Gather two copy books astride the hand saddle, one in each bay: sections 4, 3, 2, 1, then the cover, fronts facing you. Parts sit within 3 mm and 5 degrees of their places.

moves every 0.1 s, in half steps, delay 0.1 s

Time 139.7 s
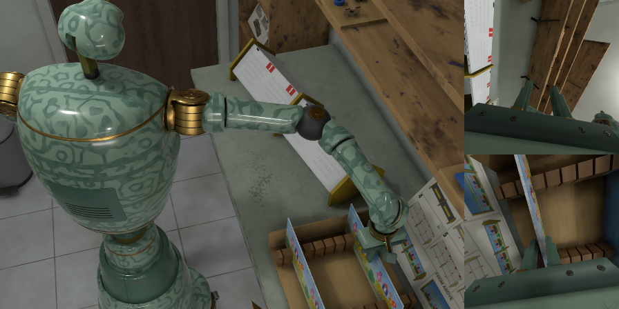C548 R590813436502600500403502474004e548742493 L437799587574435518437424485036e338803549

hold
R500494500
R500474500e499506509
R499448498
R499420498
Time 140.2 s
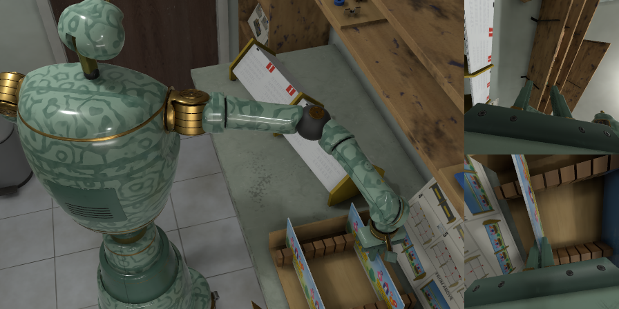C548 R590811436501600500403501474002e548742493 L437799587574435518437424485036e338803549

R499402498
R499392498
R497392499
R497390508
R497398520502500499500
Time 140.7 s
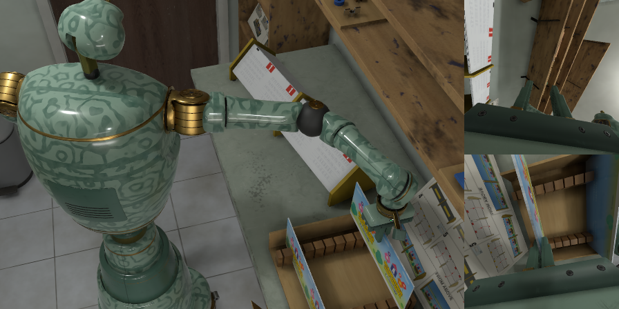C548 R590786436502600500403502474002e548740495 L437799587574435518437424485036e338803549

R496420551503498497500
R495448579502494495500
R495474601502494495500e493492591
R495492607505494496500e484488601
R496498609504492494500e480494596
